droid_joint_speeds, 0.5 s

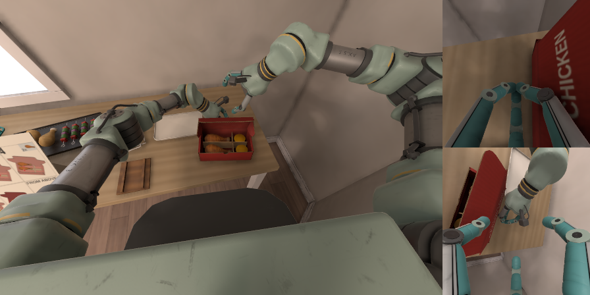R joints 92 47 -85 114 -124 76 -118, 551 -128 271, 43 38 -82, 90 -27 34, 100, tips 0 -58 146, 50 29 147, -50 29 147. L joints 72 5 -89 48 -84 60 -142, 612 -105 72, 2 -65 -76, -90 -34 27, 0, tips 0 8 148, 6 -4 148, -7 -4 148. Torso joints 455. Base. Head -8 56. Camera 98 -11 629, 55 -7 -83, -13 -99 0

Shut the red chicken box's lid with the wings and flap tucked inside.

[-0.03, 0.02, -0.01, 0.05, -0.04, -0.02, 0.04, 0.29, 0.000, 0.000, 0.000, 0.000, 0.000, 0.000, 0.000, 0.000, 0.000, 0.00, 0.00, 0.00, 0.00, 0.00, 0.00, 0.00, 1.00, 0.000, -0.002, 0.001, 0.000, 0.000, 0.000, 0.001, 0.000, 0.000, 0.000, 0.000, 0.000, 0.000, 0.00, 0.00]
